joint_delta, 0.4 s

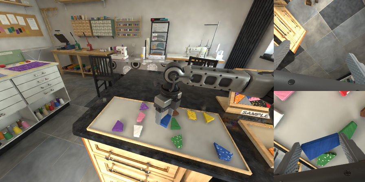R joints 94 68 -90 119 -87 92 36, 379 -278 82, 1 0 -100, 26 -97 0, 74. L joints 15 141 33 99 -24 115 -145, 218 263 433, 0 0 -100, 0 100 0, 110. Torso joints 451. Base. Head -23 31. Camera 123 -36 413, 79 -34 -51, -39 -92 0

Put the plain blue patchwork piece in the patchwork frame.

R487747521558495521394494 L500500500500499500500500 B500500500
